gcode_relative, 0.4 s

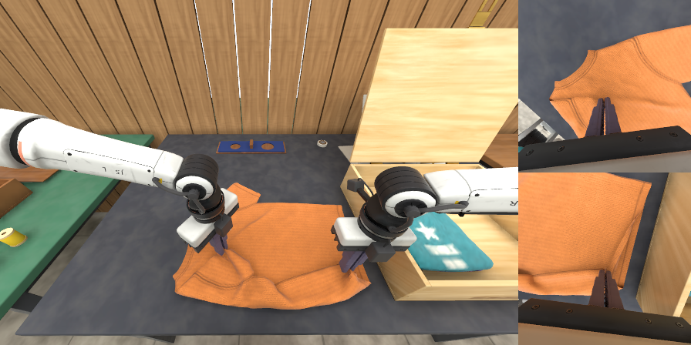R 315 -216 833, -5 0 -100, 0 -100 0, 3. L 361 101 830, 0 0 -100, 84 -54 0, 4. Base. Head 0 42. Camera 154 0 1287, 74 0 -67, 0 -100 0

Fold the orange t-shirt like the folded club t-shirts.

T1 G91 G1 X-4.3 Y-19.0 Z2.6 A0.0 B0.0 C0.0 S0.0
T2 G91 G1 X0.0 Y0.0 Z0.0 A0.0 B0.0 C0.0 S1.2
